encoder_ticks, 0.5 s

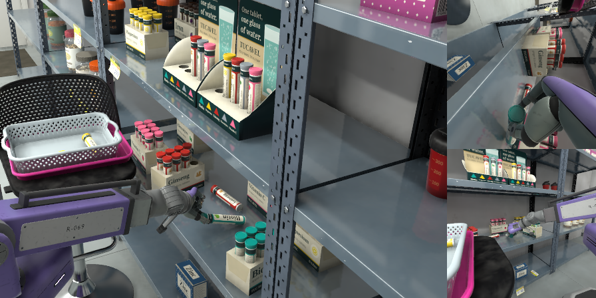R joints -63 74 46 42 -25 -111, 323 619 58, 58 43 -69, -59 80 0, 9, tips 16 24 122, 16 64 123, 7 32 73, -8 28 67, -17 30 58. Torso joints 325. Camera 739 -678 982, -24 86 -45, 96 28 2
1333,2887,46,2527,1764,789,9,16,24,122,16,64,123,7,32,73,-8,28,67,-17,30,58,325

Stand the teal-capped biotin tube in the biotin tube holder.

1347,3002,68,2364,1698,970,0,17,34,120,16,59,122,7,33,71,-8,29,63,-16,31,58,325
